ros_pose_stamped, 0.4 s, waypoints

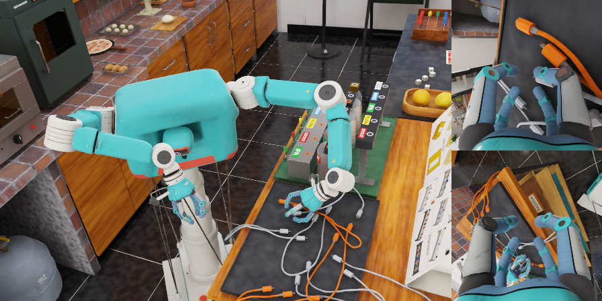R 464 -24 161, 39 23 -89, -84 48 -25, 36, tips 0 -25 123, 24 0 123, 0 24 123, -24 0 123. L 429 303 37, -29 -65 -70, -58 70 -41, 34, tips 0 23 123, 25 0 123, 0 -24 123, -24 0 123. Base. Camera 1486 -56 1138, -80 12 -59, 23 97 -11
right_pose: {position: {x: 0.4644, y: -0.0236, z: 0.1607}, orientation: {x: -0.510, y: 0.827, z: -0.005, w: 0.234}}
right_gripper: {position: 0.0361}
right_thumb: {thumb_x: 0.0000, thumb_y: -0.0251, thumb_z: 0.1234}
right_index: {index_x: 0.0244, index_y: 0.0000, index_z: 0.1229}
right_middle: {middle_x: 0.0000, middle_y: 0.0244, middle_z: 0.1229}
right_ring: {ring_x: -0.0244, ring_y: 0.0000, ring_z: 0.1229}
left_pose: {position: {x: 0.4291, y: 0.3030, z: 0.0367}, orientation: {x: 0.244, y: -0.889, z: 0.299, w: 0.245}}
left_gripper: {position: 0.0336}
left_thumb: {thumb_x: 0.0000, thumb_y: 0.0226, thumb_z: 0.1226}
left_index: {index_x: 0.0246, index_y: 0.0000, index_z: 0.1231}
left_middle: {middle_x: 0.0000, middle_y: -0.0244, middle_z: 0.1234}
left_ring: {ring_x: -0.0238, ring_y: 0.0000, ring_z: 0.1229}
base: {forward: 0.0000, left: 0.0000, turn_left: 0.000}

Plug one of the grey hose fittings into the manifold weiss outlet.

right_pose: {position: {x: 0.4649, y: -0.0234, z: 0.1609}, orientation: {x: -0.510, y: 0.827, z: -0.005, w: 0.234}}
right_gripper: {position: 0.0365}
right_thumb: {thumb_x: 0.0000, thumb_y: -0.0248, thumb_z: 0.1226}
right_index: {index_x: 0.0249, index_y: 0.0000, index_z: 0.1228}
right_middle: {middle_x: 0.0000, middle_y: 0.0249, middle_z: 0.1228}
right_ring: {ring_x: -0.0249, ring_y: 0.0000, ring_z: 0.1228}
left_pose: {position: {x: 0.4368, y: 0.3089, z: 0.0417}, orientation: {x: 0.255, y: -0.889, z: 0.305, w: 0.226}}
left_gripper: {position: 0.0391}
left_thumb: {thumb_x: 0.0000, thumb_y: 0.0283, thumb_z: 0.1247}
left_index: {index_x: 0.0247, index_y: 0.0000, index_z: 0.1231}
left_middle: {middle_x: 0.0000, middle_y: -0.0245, middle_z: 0.1234}
left_ring: {ring_x: -0.0237, ring_y: 0.0000, ring_z: 0.1229}
base: {forward: 0.0001, left: 0.0000, turn_left: 0.000}
